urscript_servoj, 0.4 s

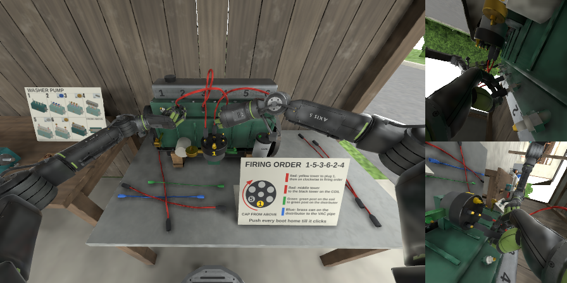R joints 94 40 -91 92 -69 34 86, 597 -44 355, 79 28 -55, -40 91 -11, 11, tips 19 33 124, 25 62 126, 5 57 126, -10 43 56, -22 42 51. L joints 68 45 -70 71 -11 46 -36, 652 140 381, 75 -55 36, 42 82 39, 13, tips 15 -33 124, 24 -61 125, 6 -62 125, -10 -43 56, -22 -42 51. Torso joints 398. Base. Head 0 41. Camera 107 0 675, 75 0 -66, 0 -100 0
servoj([1.6465, 0.7005, -1.5836, 1.6093, -1.2064, 0.5857, 1.4994]) # right
rq_move(226) # right
set_thumb([0.019, 0.033, 0.124]) # right
set_index([0.025, 0.062, 0.126]) # right
set_middle([0.005, 0.057, 0.126]) # right
set_ring([-0.010, 0.043, 0.056]) # right
set_little([-0.022, 0.042, 0.051]) # right
servoj([1.1931, 0.7841, -1.2180, 1.2388, -0.1879, 0.8079, -0.6277]) # left
rq_move(220) # left
set_thumb([0.015, -0.033, 0.124]) # left
set_index([0.024, -0.061, 0.125]) # left
set_middle([0.006, -0.062, 0.125]) # left
set_ring([-0.010, -0.043, 0.056]) # left
set_little([-0.022, -0.042, 0.051]) # left
set_torso([0.398])
set_base([0.000, 0.000, 0.0000])
set_head([-0.0002, 0.7204])

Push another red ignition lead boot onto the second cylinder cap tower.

servoj([1.6478, 0.7014, -1.5842, 1.6119, -1.2076, 0.5854, 1.5017]) # right
rq_move(255) # right
set_thumb([0.018, 0.062, 0.112]) # right
set_index([0.021, 0.046, 0.120]) # right
set_middle([0.005, 0.043, 0.118]) # right
set_ring([-0.011, 0.043, 0.056]) # right
servoj([1.1945, 0.7918, -1.2187, 1.2524, -0.1886, 0.8005, -0.6226]) # left
rq_move(255) # left
set_thumb([0.018, -0.060, 0.113]) # left
set_index([0.021, -0.048, 0.120]) # left
set_middle([0.005, -0.048, 0.119]) # left
set_ring([-0.010, -0.042, 0.056]) # left
set_little([-0.021, -0.042, 0.051]) # left
set_base([0.000, 0.000, -0.0001])
